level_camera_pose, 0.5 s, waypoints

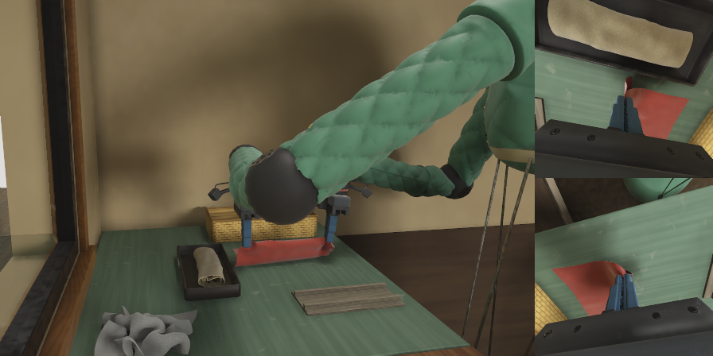R 169 402 1317, -12 99 -5, 22 -2 -97, 2. L -51 398 1253, 1 100 -1, -23 1 97, 3. Base. Camera 467, 0 18 98, 100 -1 0
R542601579488599495522498403002 L487599563501600499477501597003 B500500500

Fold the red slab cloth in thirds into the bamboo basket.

R544609570495599487522488403003 L490609553502599490477511597005
